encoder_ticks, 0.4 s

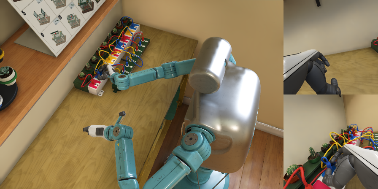R joints 64 4 -56 65 -21 -79 145, 739 -110 869, 82 18 -54, 25 -97 4, 10, tips 18 29 107, 18 65 108, 6 44 72. L joints 70 67 -61 131 35 -72 97, 541 254 938, 31 -31 -90, -89 -43 -16, 27, tips 16 -18 106, 16 -76 107, 6 -44 74. Torso joints 224. Base. Camera 125 701 2035, 22 -54 -81, -92 -39 0
2773,2093,1406,2791,1811,1145,3696,10,18,29,107,18,65,108,6,44,72,2846,2810,1353,3533,2447,1227,3147,27,16,-18,106,16,-76,107,6,-44,74,224,0,0,2048

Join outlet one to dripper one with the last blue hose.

2792,2149,1421,2985,1857,1003,3618,14,17,26,106,17,67,108,6,44,74,2846,2810,1353,3532,2447,1228,3147,27,17,-18,107,17,-76,108,6,-44,74,224,0,0,2048
